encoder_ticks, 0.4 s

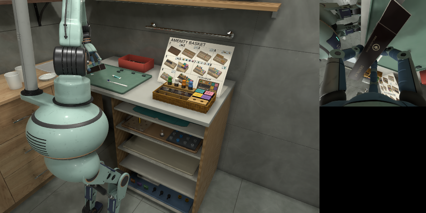R joints -41 30 102 -18 67 69, 320 231 929, -16 -40 -90, 96 -29 -5, 38, tips 0 -32 146, 19 15 144, -19 15 144. Torso joints 263. Base. Camera -613 -717 1390, 77 40 -50, 47 -88 2
1579,2388,3203,1844,2811,2830,38,0,-32,146,19,15,144,-19,15,144,263,0,0,2048

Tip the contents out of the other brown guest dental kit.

1629,2345,3298,1848,2696,2792,23,0,-22,143,16,9,142,-16,9,143,263,0,0,2048
